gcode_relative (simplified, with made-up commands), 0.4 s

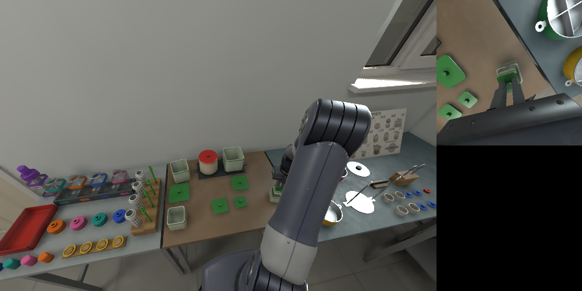R 409 -233 102, 0 0 -100, -34 -94 0, 15. Base. Camera 23 139 769, 73 -12 -67, -16 -99 0

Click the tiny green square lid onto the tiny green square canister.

G91 G1 X-1.1 Y0.7 Z-8.6 A0.0 B0.0 C0.0 S9.8
